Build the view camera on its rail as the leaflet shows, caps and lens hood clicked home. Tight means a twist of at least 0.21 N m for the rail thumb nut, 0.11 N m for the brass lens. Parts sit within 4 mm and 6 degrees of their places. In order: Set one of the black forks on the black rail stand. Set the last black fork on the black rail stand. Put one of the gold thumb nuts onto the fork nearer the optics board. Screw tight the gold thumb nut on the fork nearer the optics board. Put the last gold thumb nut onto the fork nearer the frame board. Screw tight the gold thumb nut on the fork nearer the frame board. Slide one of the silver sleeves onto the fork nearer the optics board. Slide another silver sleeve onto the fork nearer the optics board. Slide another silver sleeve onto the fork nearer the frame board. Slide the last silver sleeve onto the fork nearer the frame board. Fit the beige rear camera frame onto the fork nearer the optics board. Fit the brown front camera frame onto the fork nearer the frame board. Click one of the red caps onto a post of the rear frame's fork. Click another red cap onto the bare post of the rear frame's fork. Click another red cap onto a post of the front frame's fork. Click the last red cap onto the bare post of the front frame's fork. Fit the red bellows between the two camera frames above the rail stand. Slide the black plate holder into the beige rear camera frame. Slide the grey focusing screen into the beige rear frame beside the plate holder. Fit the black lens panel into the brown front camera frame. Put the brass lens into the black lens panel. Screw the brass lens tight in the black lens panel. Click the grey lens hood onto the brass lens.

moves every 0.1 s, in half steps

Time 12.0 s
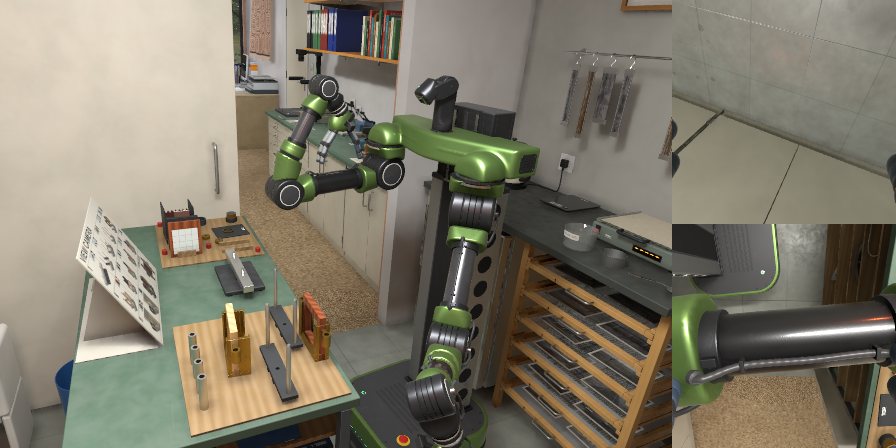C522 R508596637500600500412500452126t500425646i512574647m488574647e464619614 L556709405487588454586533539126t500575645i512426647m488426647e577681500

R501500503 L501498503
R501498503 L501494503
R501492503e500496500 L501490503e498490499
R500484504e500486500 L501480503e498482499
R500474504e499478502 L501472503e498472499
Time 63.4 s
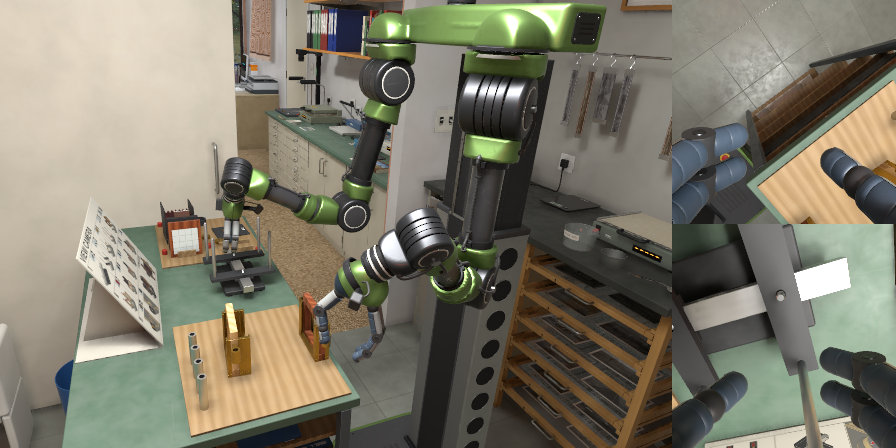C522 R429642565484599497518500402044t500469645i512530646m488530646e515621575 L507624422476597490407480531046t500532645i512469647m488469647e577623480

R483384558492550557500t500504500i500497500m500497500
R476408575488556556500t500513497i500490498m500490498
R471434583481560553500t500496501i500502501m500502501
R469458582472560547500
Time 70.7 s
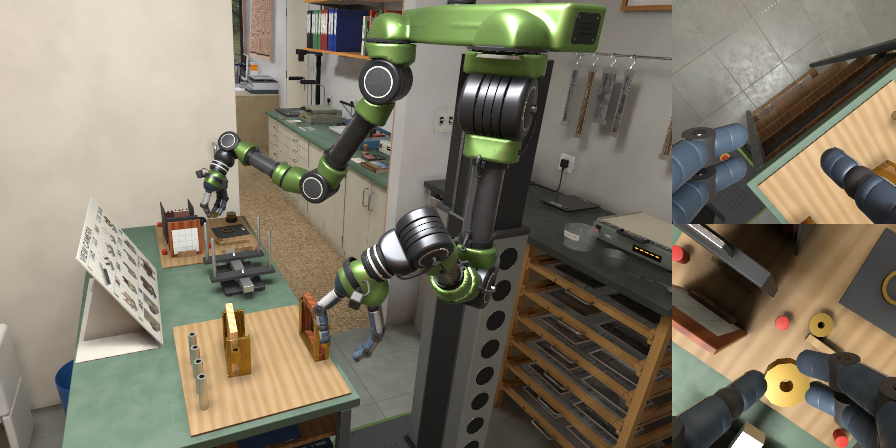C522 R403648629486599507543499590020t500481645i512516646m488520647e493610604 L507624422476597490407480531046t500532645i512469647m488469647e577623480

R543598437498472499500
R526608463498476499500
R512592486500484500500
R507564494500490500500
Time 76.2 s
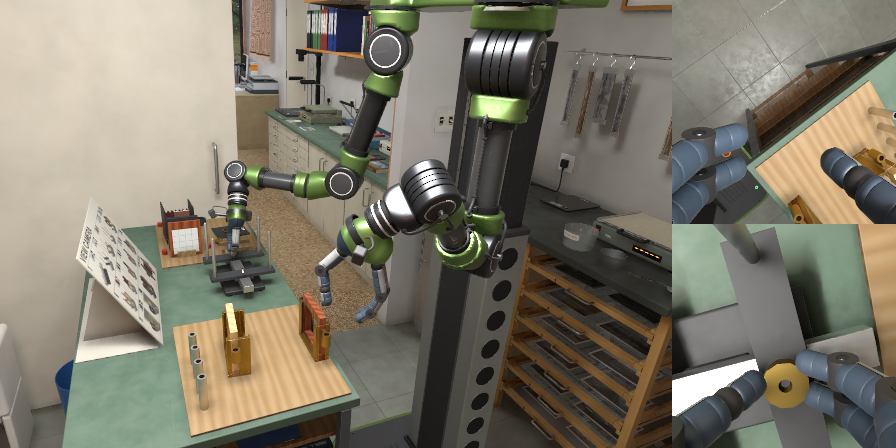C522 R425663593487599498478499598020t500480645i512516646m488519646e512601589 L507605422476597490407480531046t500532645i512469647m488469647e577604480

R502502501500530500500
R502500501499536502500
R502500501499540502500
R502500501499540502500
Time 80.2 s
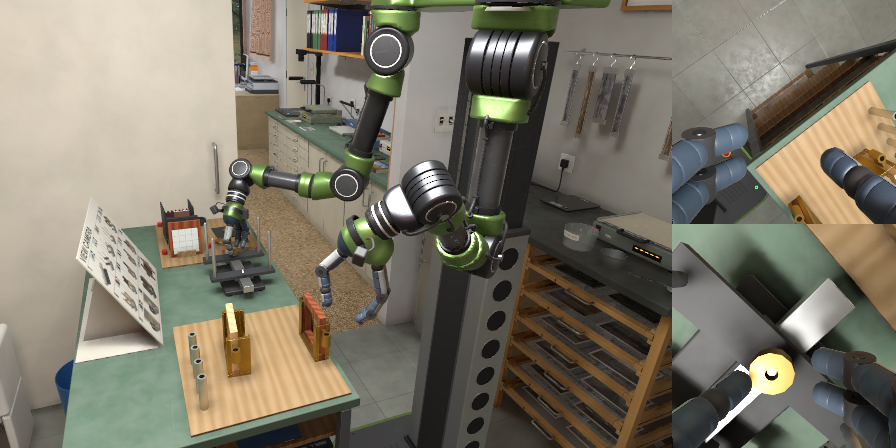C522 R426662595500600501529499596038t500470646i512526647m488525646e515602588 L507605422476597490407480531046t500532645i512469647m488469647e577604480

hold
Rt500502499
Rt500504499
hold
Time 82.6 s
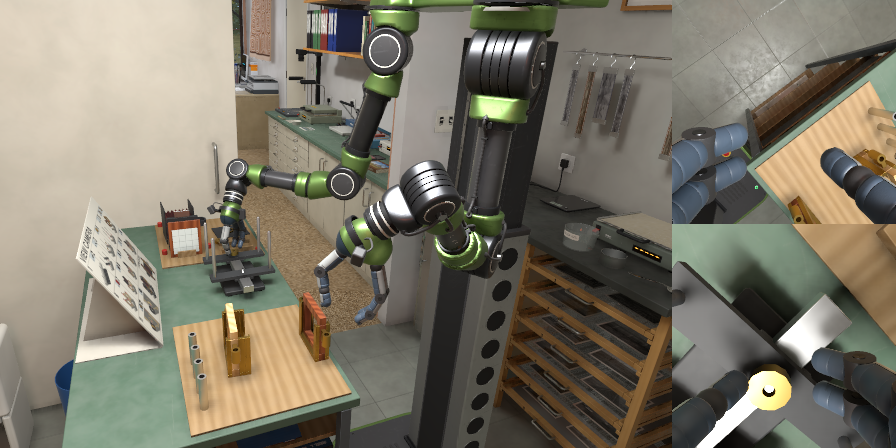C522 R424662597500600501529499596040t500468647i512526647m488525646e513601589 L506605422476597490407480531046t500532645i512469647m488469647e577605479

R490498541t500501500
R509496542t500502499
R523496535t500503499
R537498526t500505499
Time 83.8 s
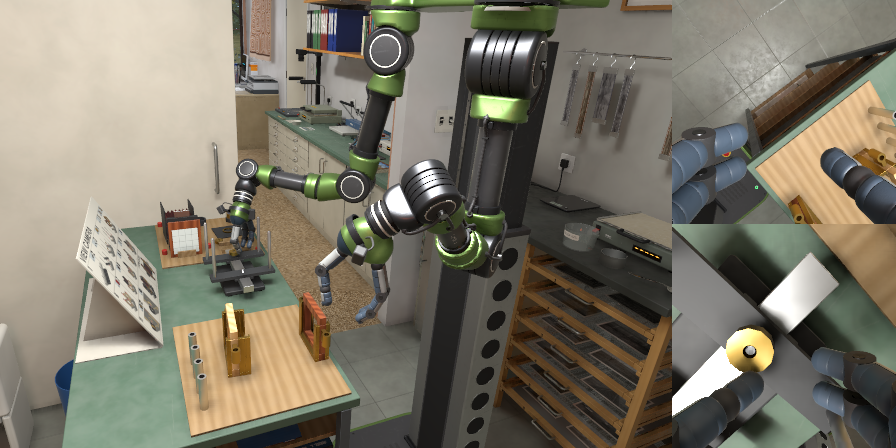C522 R431662595499600501529499596031t500477644i512526647m488525646e520603588 L507605422476597490407480531046t500532645i512469647m488469647e577604480

R453500477t500492502
R463500491
Rt500499500
Rt500502500
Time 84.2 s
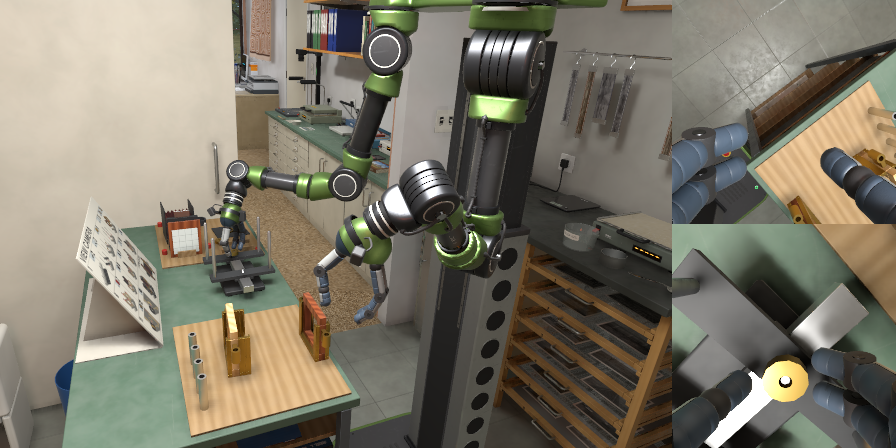C522 R425662593500600501529499596037t500471646i512526647m488525646e514602588 L506605422476597490407480531046t500532645i512469647m488469647e577605480

R502496501
hold
hold
R491498516
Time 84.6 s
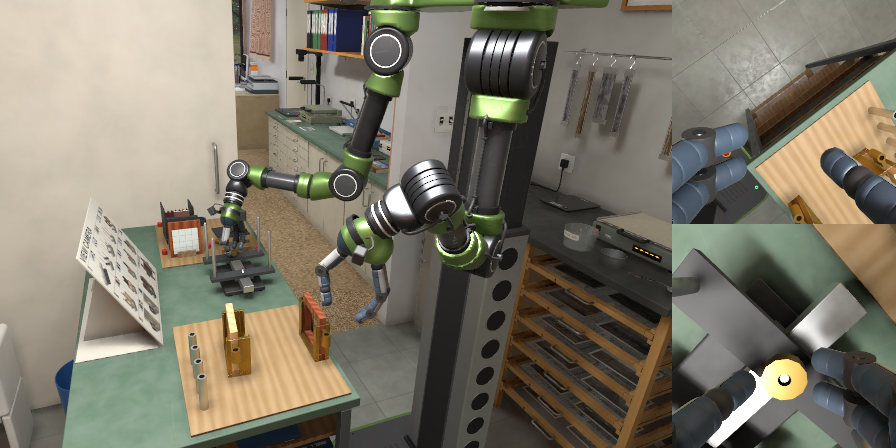C522 R425662593499600501529500596035t500473646i512526647m488525646e514602588 L507605422476597490407480531046t500532645i512469647m488469647e577605480

R484498534
R485496548
R493498549
R508498544t500501499
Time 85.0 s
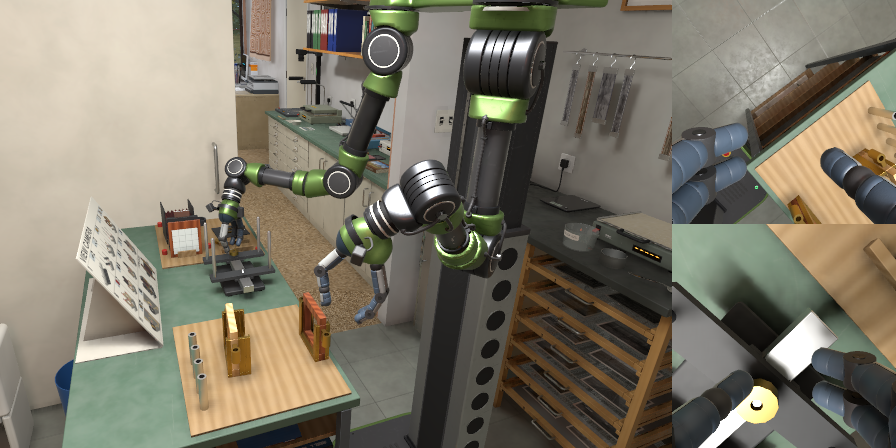C522 R422662601499600500529500596036t500472646i512526647m488525646e511601591 L506605422476597490407480531046t500532645i512469647m488469647e577604480

R524500538
R537500526503498499500
R545500512
R546500493t500501500
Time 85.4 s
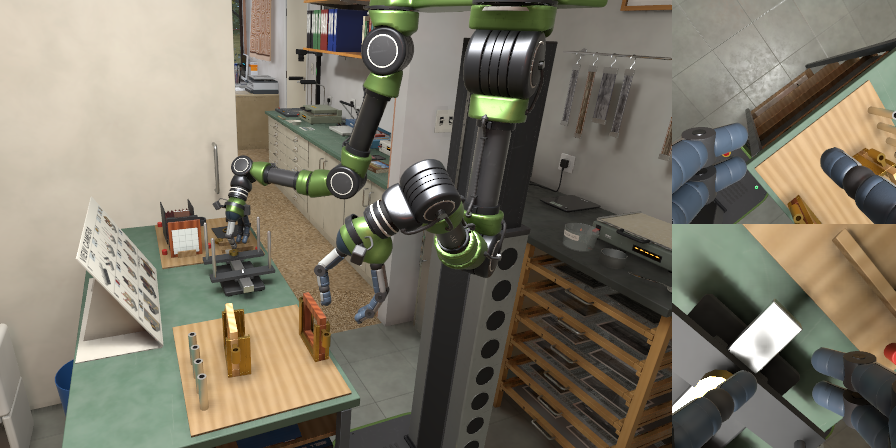C522 R428662605500600501529499596034t500474645i512526647m488525646e513601591 L507605422476597490407480531046t500532645i512469647m488469647e577604480

R541500478
R527498466500500500500t500499500
R515500458
R498500458t500496501
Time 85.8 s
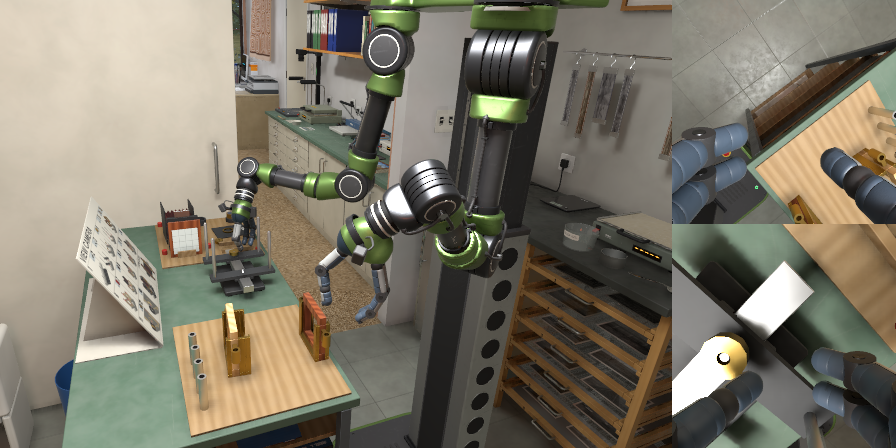C522 R432662600500600501529499596030t500479644i512526647m488525646e519603588 L507605422476597490407480532046t500532645i512469647m488469647e577604480

R482500460t500494502
R466500473t500492502
R456500486t500493502
R455500505t500494502
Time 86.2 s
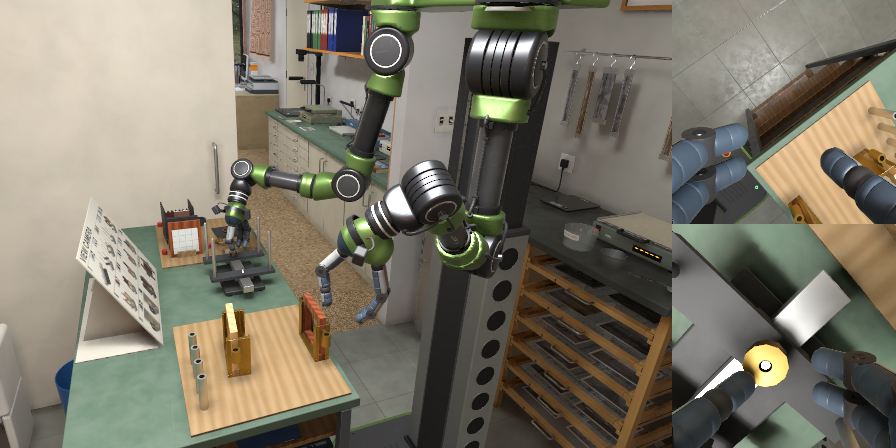C522 R427662595500600501528499596036t500472646i512526647m488525646e516602588 L507605422476597490407480531046t500532645i512469647m488469647e577604480

R459502520t500496501
R473502534
R489498543t500501500
R507496542
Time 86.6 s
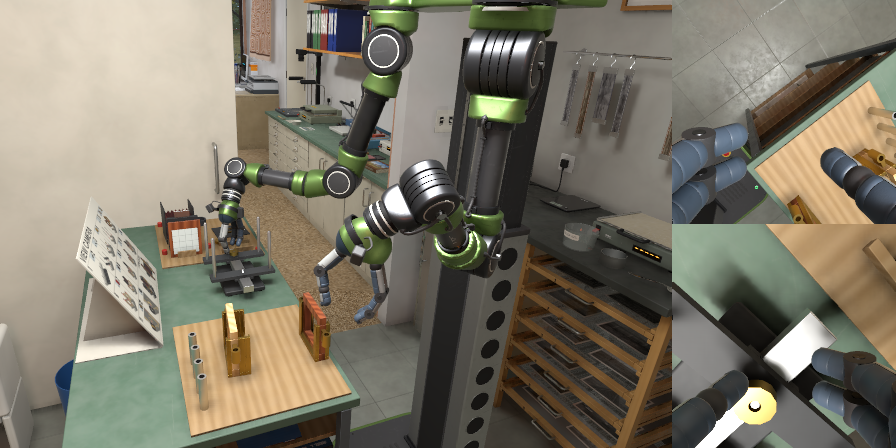C522 R423662600500600501529499596040t500468646i512526647m488525646e510601591 L506605422476597490407480531046t500532645i512469647m488469647e577605480

R524498536t500503500
R538500524t500505499
R545502512t500505499
R551502492t500505499
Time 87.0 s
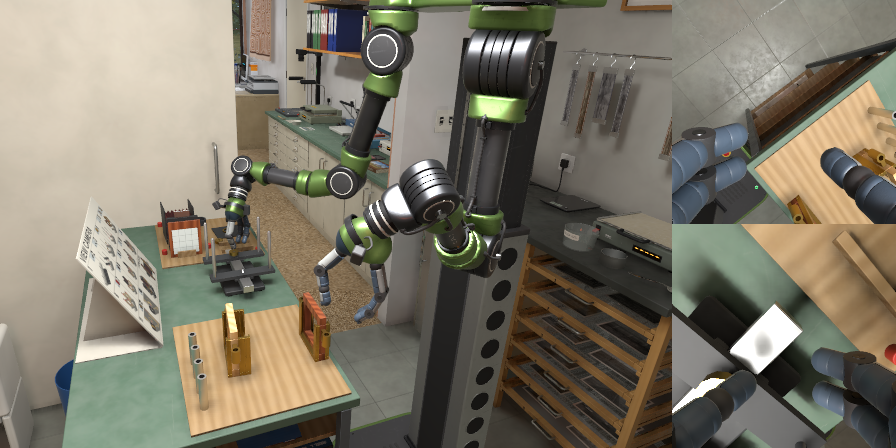C522 R426662605499600501529499596034t500474646i512526647m488525646e513601591 L506605422476597490407480531046t500532645i512469647m488469647e577604480

R546500478
R529500464t500499500
R515500458
R496500457
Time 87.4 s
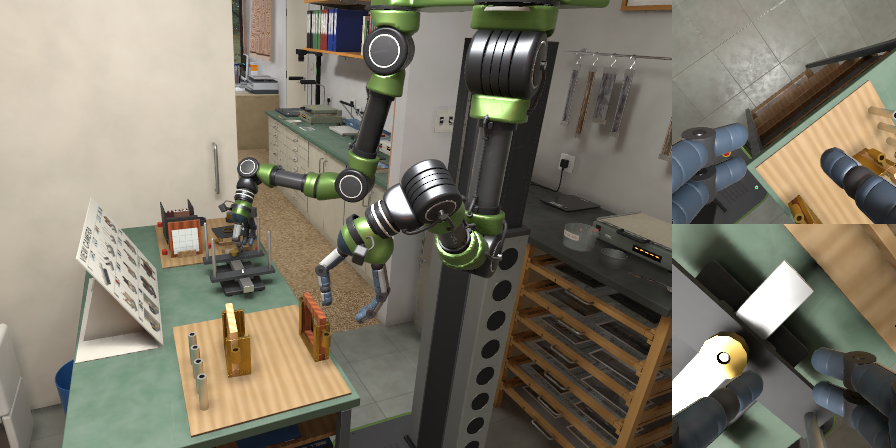C522 R432662600500600501529499596030t500479644i512526647m488525646e519603589 L507605422476597490407480532046t500532645i512469647m488469647e577604480

R480500459t500494501
R462500465t500493502
R453500472t500493502
R462500482t500494501
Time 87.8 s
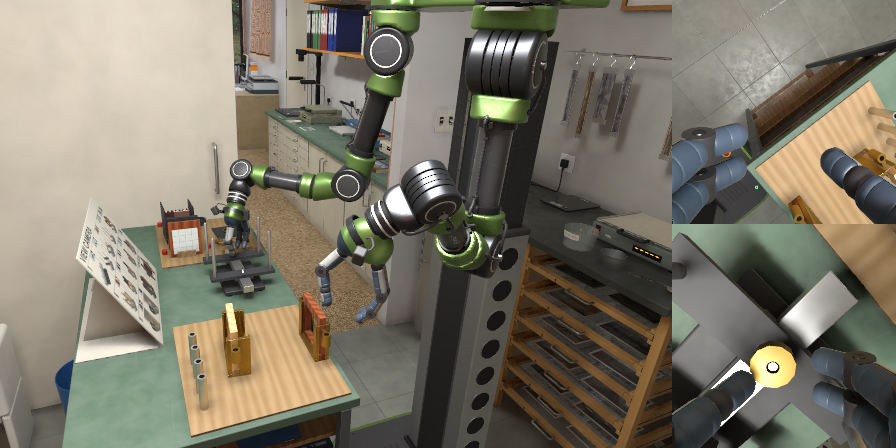C522 R427662594500600501529499596036t500472646i512526647m488525646e516602588 L507605422476597490407480531046t500532645i512469647m488469647e577605480

Rt500497500
Rt500501500
hold
R504498500t500503500
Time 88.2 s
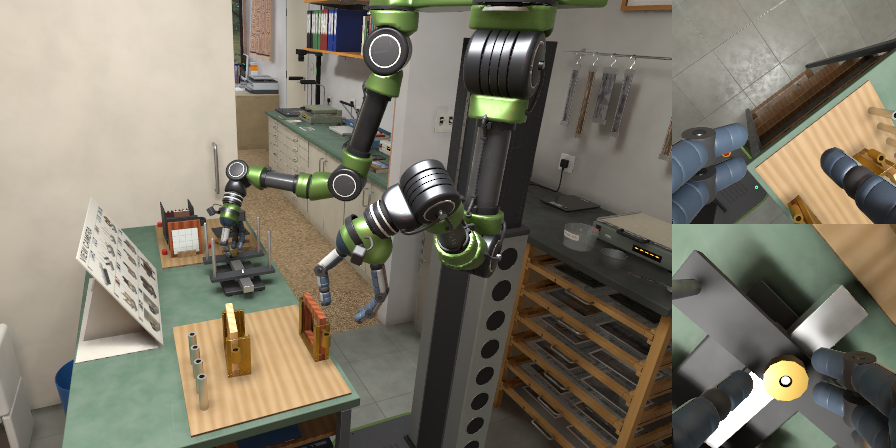C522 R425662593500600501529499596036t500472646i512526647m488525646e514602588 L507605422476597490407480531046t500532645i512469647m488469647e577605480

hold
hold
hold
R500500500
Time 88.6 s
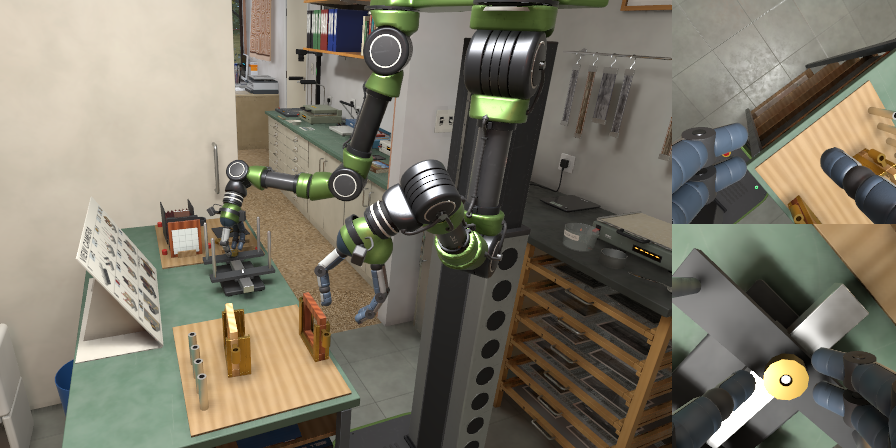C522 R425662593500600501529499596035t500473646i512526647m488525646e514602588 L507605422476597490407480531046t500532645i512469647m488469647e577605480

hold
hold
hold
R504500500501500509500
R505502498504500517500
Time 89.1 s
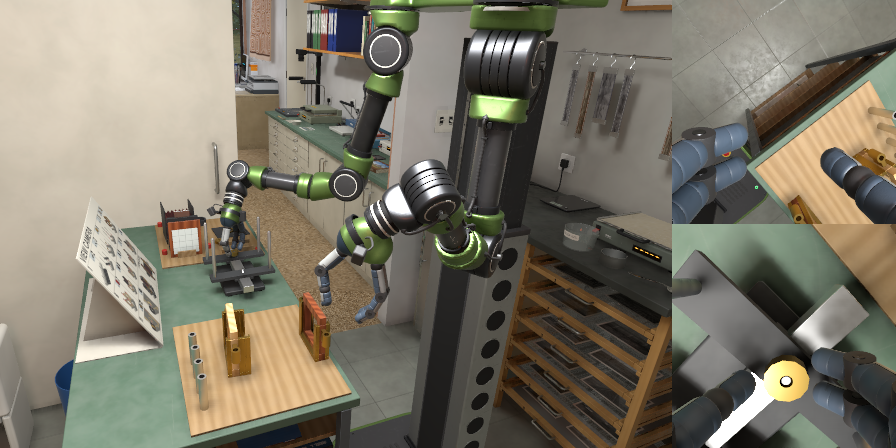C522 R425662593497600501529499596035t500473646i512526647m488525646e514602588 L507605422476597490407480531046t500532645i512469647m488469647e577605480

R507504499505500524500
R509504499505498524500
R509502499504488517500
R504500500501474509500
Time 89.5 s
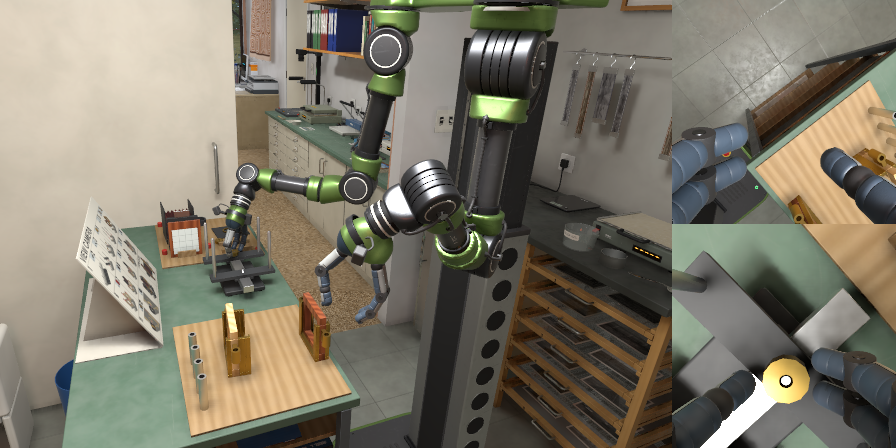C522 R426663593485599504525500597035t500473646i512526647m488525646e522603586 L507605422476597490407480531046t500532645i512469647m488469647e577605480

R502500501501448503500
R501500503500426500500
R503500503500410500500
R503498503498408499500
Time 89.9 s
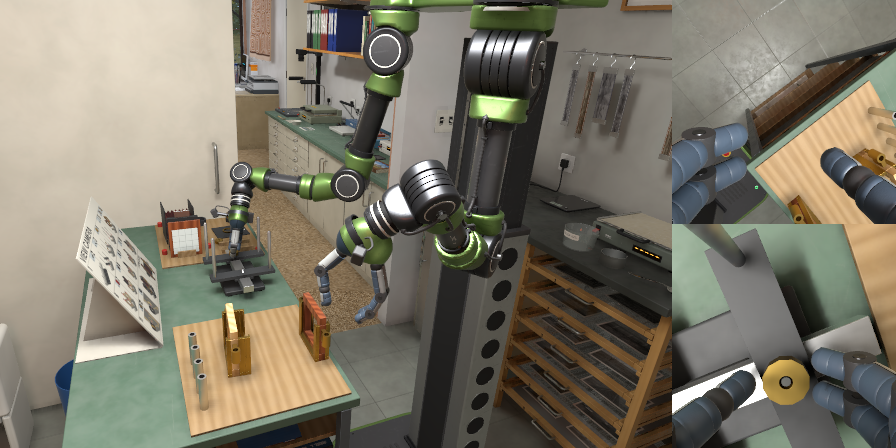C522 R426663593484599498483499599035t500473646i512526647m488525646e516602588 L506605422476597490407480531046t500532645i512469647m488469647e577605480

R503496503498424499500
R502496501498444499500t500505500i500495500m500497501
Rt500506500i500494500m500490501
R503498499501486498500t500506500m500494501
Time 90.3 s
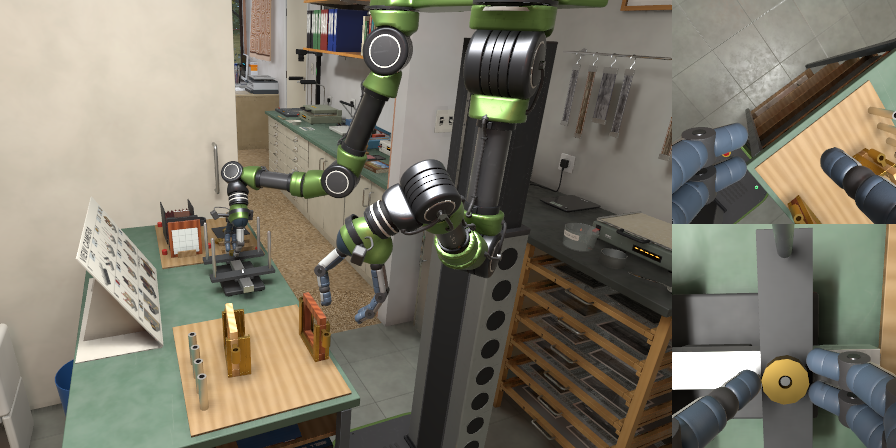C522 R426663593486599492454500589026t500478646i512522647m488521647e509600590 L507605422476597490407480531046t500532645i512469647m488469647e577605480

Rt500506500i500494500m500494500
Rt500502499i500499499m500498499
Rt500507497i500495498m500493497
Rt500512495i500491497m500489496
Rt500516494i500488496m500487495
R502498501499502502500
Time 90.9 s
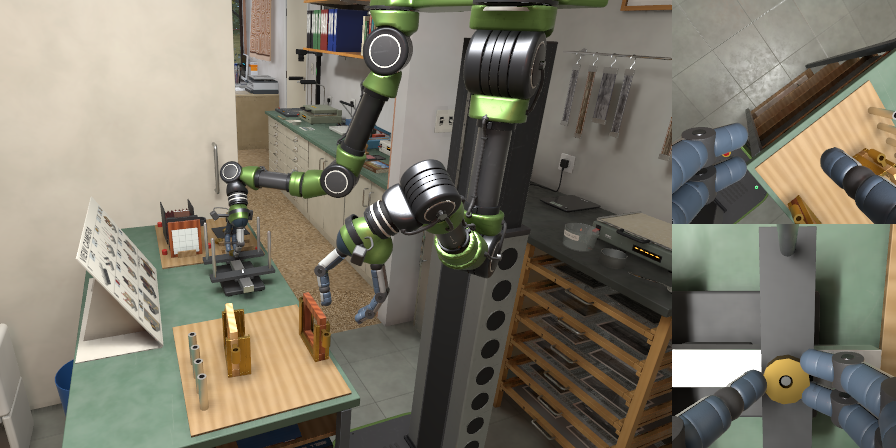C522 R426663593487599493453500588020t500481645i512519646m488517646e508600590 L507605422476597490407480531046t500532645i512469647m488469647e577605480

R502498501499518502500t500516494i500488496m500487495
R502498501500540500500
R501498498500574500500t500516493m500487495
R501498498500604500500t500518493i500487496m500486495
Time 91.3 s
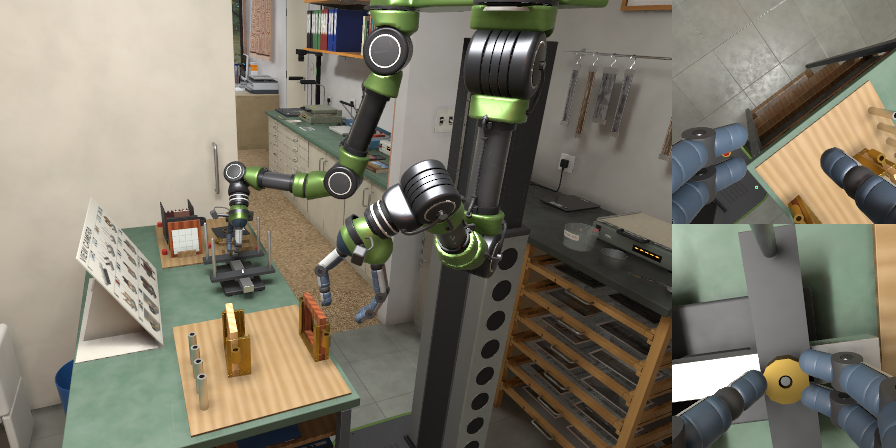C522 R426663593486599495465500594019t500481645i512518646m488517646e512601589 L507605422476597490407480531046t500532645i512469647m488469647e577605480

R501498498500624500500t500519492i500486495m500485495
R499498497499634502500t500520491m500484494
R499498497499636502500i500485494
R498498499501636503500
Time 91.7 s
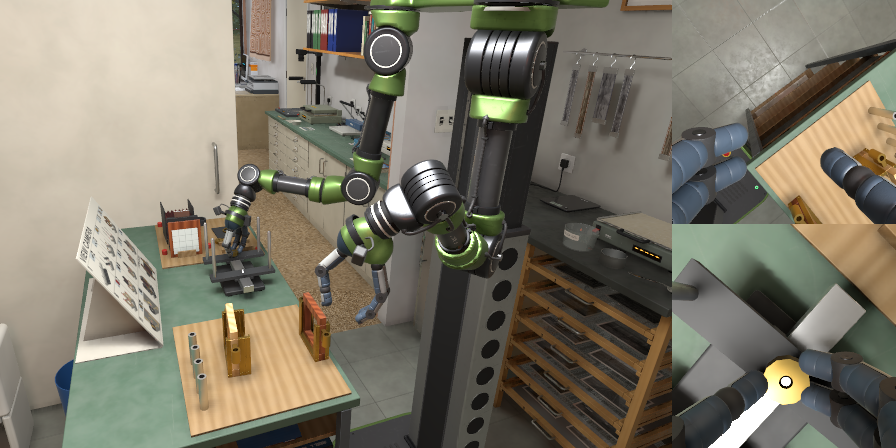C522 R426664593487599507544499590019t500481645i512518646m488517646e525604585 L507605422476597490407480531046t500532645i512469647m488469647e577605480

R500498500501632503500
R500498500500626504500
R498498499500606504500
R500496500500582504500
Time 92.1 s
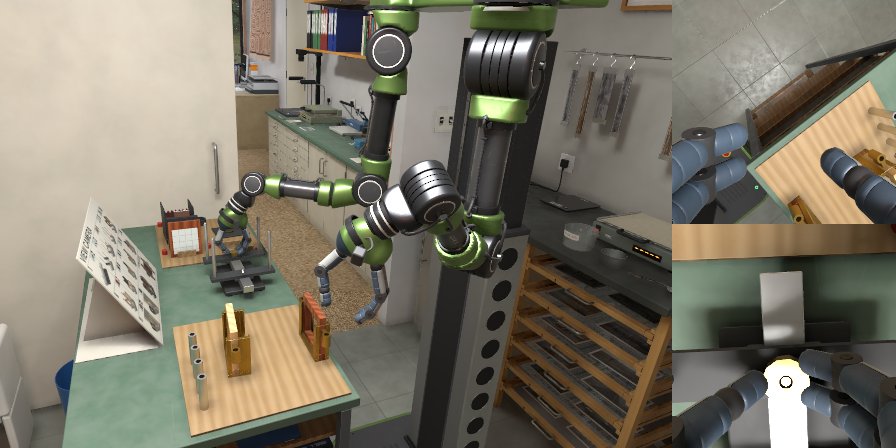C522 R425664593495599515593499536019t500481644i512518646m488517646e530604583 L507605422476597490407480531046t500532645i512469647m488469647e577605480

R499496502500552504500
hold
hold
R500498500500502500500
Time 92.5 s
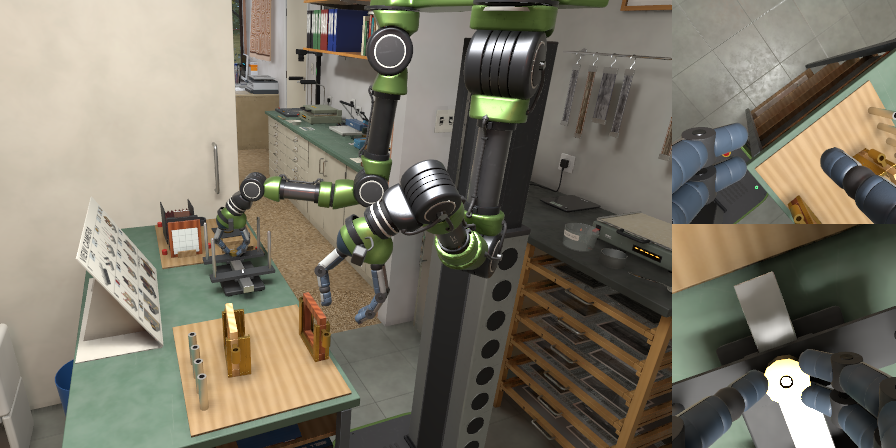C522 R425663593497599515599501515019t500481644i512518646m488517646e531604583 L507605422476597490407480531046t500532645i512469647m488469647e577605480

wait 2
Rt500512496i500491497m500490497
Rt500502500i500498500m500498500
Rt500499500i500501500m500501500
R502498501t500497500i500502500m500502500
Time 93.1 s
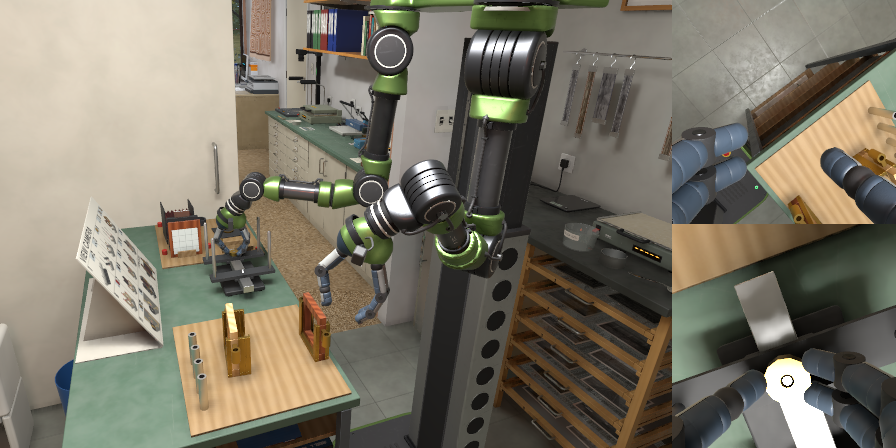C522 R425663593498599515599500515022t500480645i512520647m488519647e530604583 L507605422476597490407480531046t500532645i512469647m488469647e577604480

Rt500496499i500503499m500503499
Rt500495500i500504500m500506500
Ri500505500m500506500
Rt500497501i500503500
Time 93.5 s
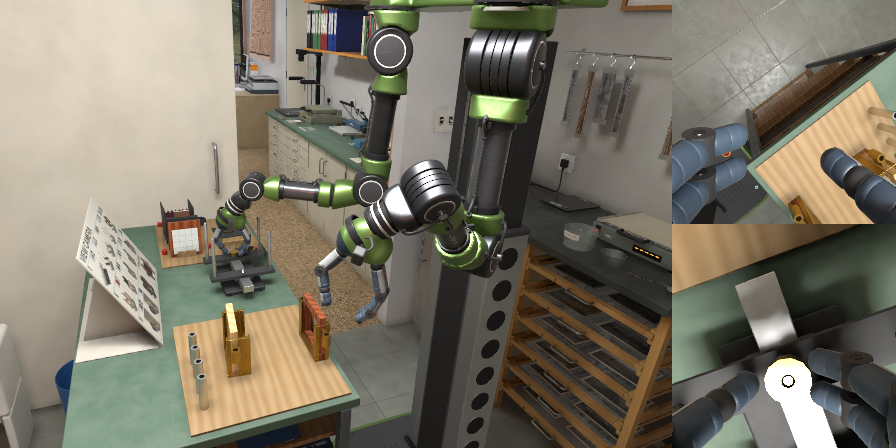C522 R425663593497599515599500514032t500475645i512524646m488525647e530604583 L507605422476597490407480531046t500532645i512469647m488469647e577605480

R504498502500494500500t500498501i500502500m500502500
R504498502500478500500
R504500502500454500500
R504500500500422500500
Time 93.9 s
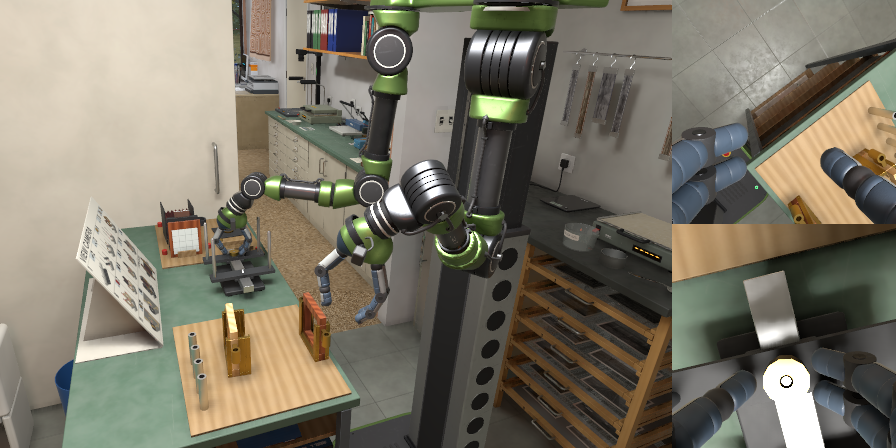C522 R425663593496599515597500526034t500474646i512525646m488526647e531604583 L507605422476597490407480531046t500532645i512469647m488469647e577605480

R504500502500398500500
R504498502500378500500
R502498501497368501500
R502496501497362501500
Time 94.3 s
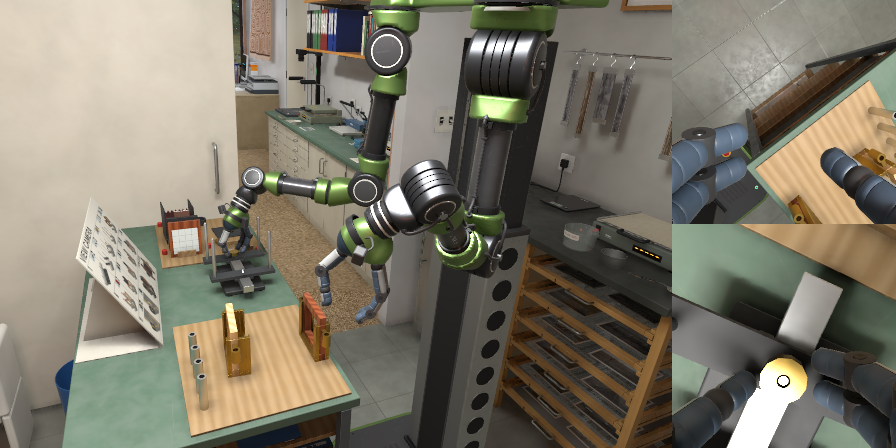C522 R426664593488599511561499579035t500474646i512525646m488526647e528604584 L507605422476597490407480531046t500532645i512469647m488469647e577605480

R501496503497360501500
R501498503498362499500
R503498503498370499500
R503498503498394499500
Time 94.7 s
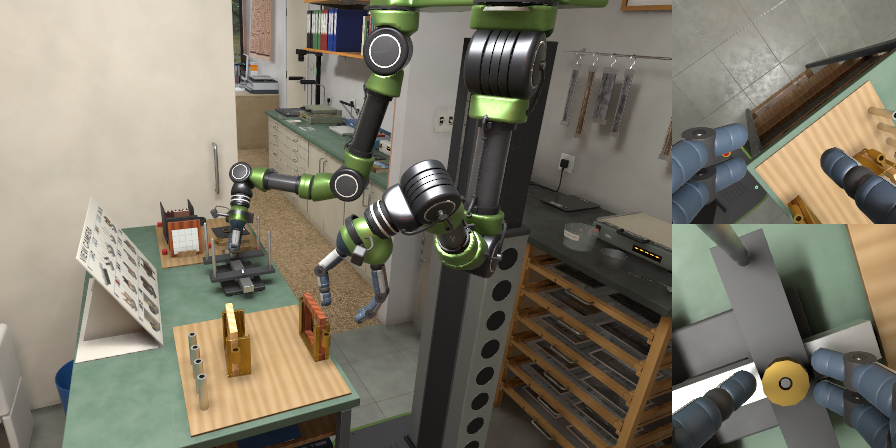C522 R426664593483599498486499599035t500474646i512526646m488526647e515602588 L507605422476597490407480531046t500532645i512469647m488469647e577605480

R504496502499424497500t500505500i500496500m500494500
R504496502499456497500i500490500
Rt500505500
Rt500505500i500495500m500494500
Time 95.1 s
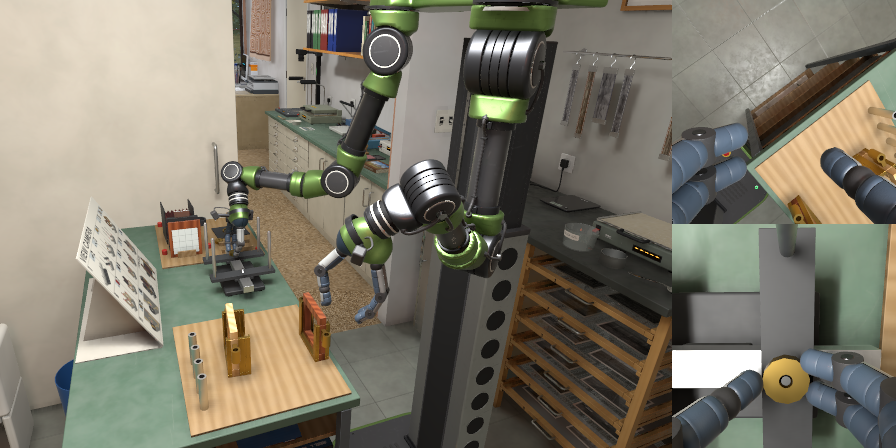C522 R426663593486599492453500588024t500478646i512518647m488521647e509600590 L507605422476597490407480531046t500532645i512469647m488469647e577605480

Rt500505500i500499500m500495500
Rt500506498i500496498m500495498
Rt500510496i500492497m500492497
Rt500514494i500488496m500489495
R502498501500504500500m500489496
R502498501500520500500t500514495m500488496
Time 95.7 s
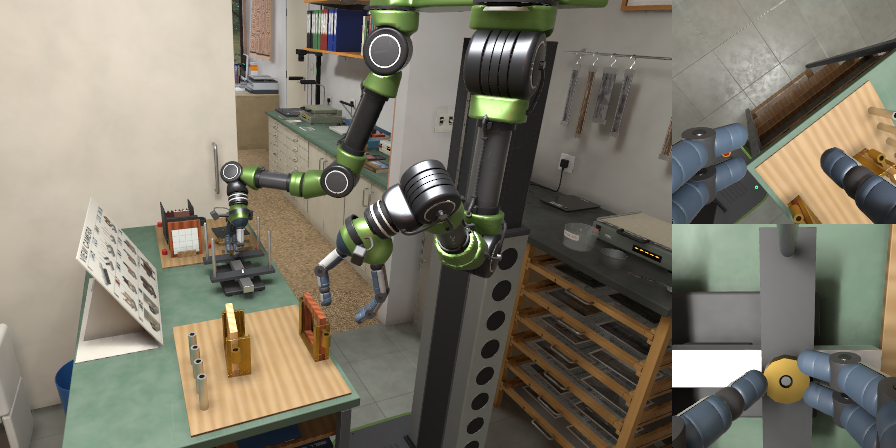C522 R426663593486599492453500588019t500481645i512517646m488519646e508600590 L507605422476597490407480531046t500532645i512469647m488469647e577605480

R503498499500542500500i500489496
R501498498502576501500
R501500498502606501500t500515494i500489496m500488496
R501500498500626500500t500517493i500487496m500486495
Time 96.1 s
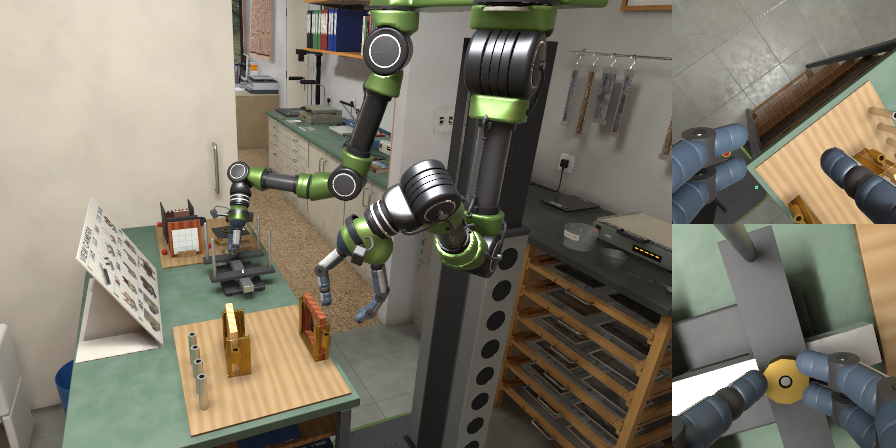C522 R426663593485599499489499599019t500481645i512516646m488518646e515602588 L507605422476597490407480531046t500532645i512469647m488469647e577604480

R501498498499634502500t500519492i500486495m500485494
R501500498499638502500t500520492i500486495m500484494
R503500499499638502500m500483494
R503502499499634502500t500519492m500482493
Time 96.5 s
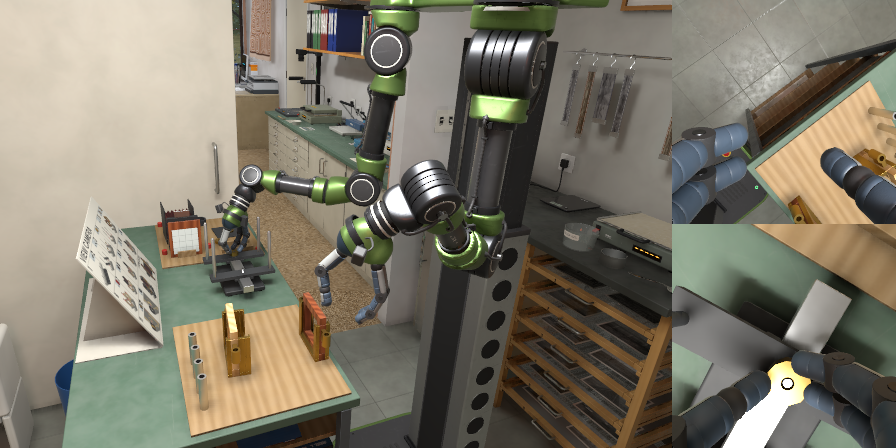C522 R425663593488599511563499578011t500487643i512512645m488520647e527604584 L507605422476597490407480531046t500532645i512469647m488469647e577604480

R505506498499626502500t500515494i500488495m500481493
R506506496499604502500t500512496i500491496m500481493
R507506494499580502500t500510497i500493497m500481494
R507506492500552500500t500509498i500495497m500481494
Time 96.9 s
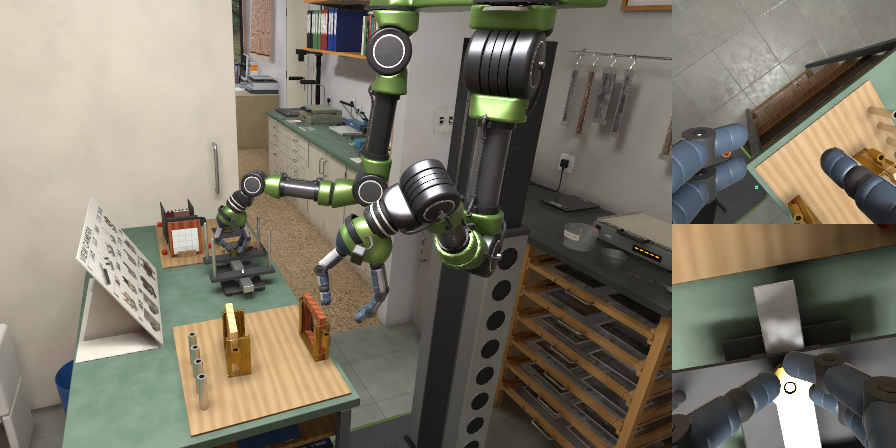C522 R424662594495599515596501526009t500489642i512508645m488523648e530604583 L507605423476597490407480532046t500532645i512469647m488469647e577604480

Rt500507498i500497498m500481494
Rt500505499i500500499m500483495
Rt500503499i500502499m500484495
Rt500502500i500504500m500486495
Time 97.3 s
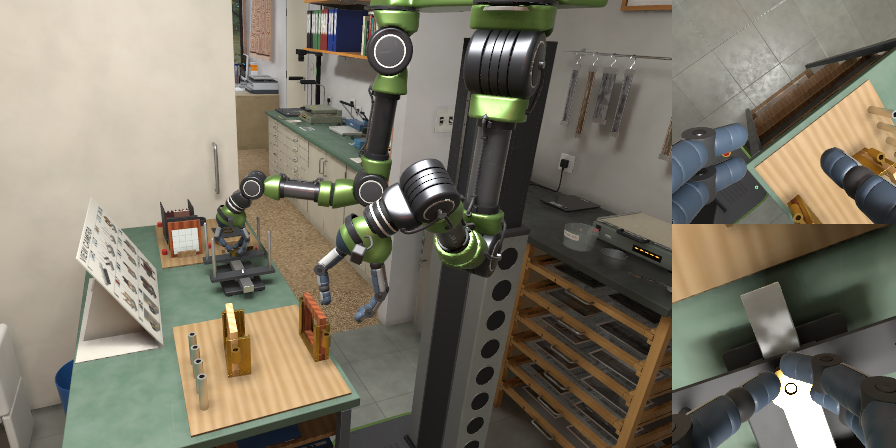C522 R424662595496599516599502515009t500489642i512506645m488524648e530604583 L506605423476597490407480532046t500532645i512469647m488469647e577604480

Rt500501501m500486496
Ri500502500m500492498
Rt500499500i500500501m500499500
Rt500498500i500501500m500501500
Rt500496500i500503500m500502500
Rt500495501i500505500m500503500
Rt500490502i500514501m500506499
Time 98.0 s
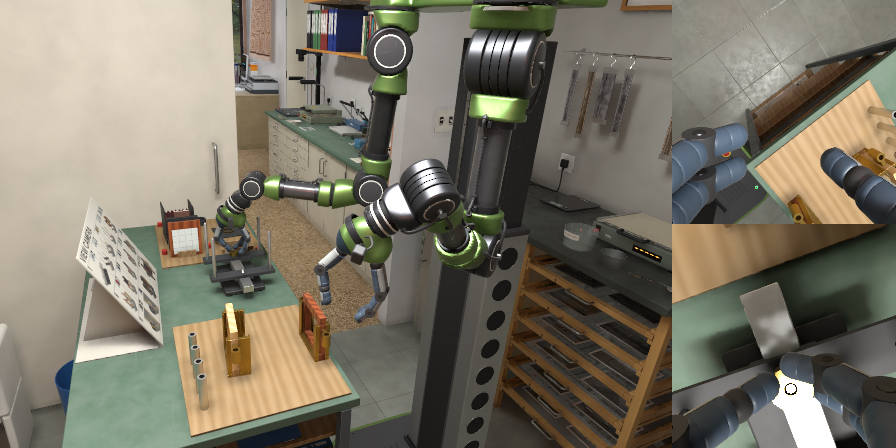C522 R424663595496599516599501515011t500488641i512507644m488527648e530604583 L507605423476597490407480532046t500532645i512469647m488469647e577605480

R507504488t500484504i500521502m500503499
Rt500484503i500525503m500499499
Rt500493502i500527504m500497499
Ri500527504m500496499
